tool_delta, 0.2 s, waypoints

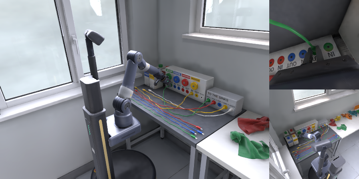R 284 754 1679, 55 74 39, -57 -1 82, 14. Base. Camera 812, -3 42 91, 100 6 0

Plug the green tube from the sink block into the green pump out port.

R491500507501500500486 B500500500
